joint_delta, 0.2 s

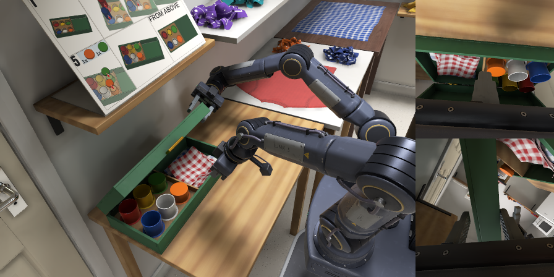R joints -13 57 -23 56 81 94 -151, 605 15 183, -11 99 -11, -77 -15 -62, 49. L joints -30 -6 -16 120 -39 43 31, 427 217 160, 54 -1 -84, 3 100 0, 0. Torso joints 331. Base. Camera 93 744 802, 42 -65 -64, -87 -49 -8

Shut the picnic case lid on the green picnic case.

R487497479511501509472499 B500500500
